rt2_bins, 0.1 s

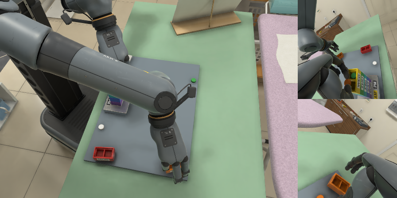R 737 -197 63, 1 0 -100, 73 -69 1, 71, tips 17 4 124, 28 91 125, 6 94 125, -13 40 67. L 474 -82 150, -1 4 -100, -83 55 3, 5, tips 17 -30 108, 25 -59 109, 6 -44 67, -13 -42 60. Base. Camera 800 -403 674, -30 46 -83, 86 52 -2

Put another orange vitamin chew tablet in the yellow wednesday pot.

0 128 128 124 128 128 128 114 128 130 128 128 125 128 128 125 128 128 128 128 128 128 126 128 128 128 255 128 128 128 128 128 128 128 128 128 128 128 128 128 128 128
